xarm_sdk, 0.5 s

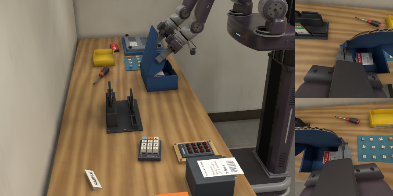R 536 -113 988, 73 12 -68, 20 -98 4, 7. L 528 103 982, 73 -7 -68, -13 -99 -4, 7. Base. Camera 714 1567 1496, -8 -90 -44, -100 10 -2
right.set_servo_cartesian([535.9, -112.6, 987.9, 176.7, -47.4, 13.8])
right.set_gripper_position(61)
left.set_servo_cartesian([527.9, 103.2, 982.5, -177.0, -46.8, -9.7])
left.set_gripper_position(65)
base.move(0.0, 0.0, 0.0)

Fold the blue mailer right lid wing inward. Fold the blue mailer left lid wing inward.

right.set_servo_cartesian([515.8, -104.1, 965.6, 185.7, -61.2, -7.2])
right.set_gripper_position(54)
left.set_servo_cartesian([509.7, 91.7, 963.3, -185.2, -60.5, 10.5])
left.set_gripper_position(58)
base.move(-0.1, 0.1, 0.0)
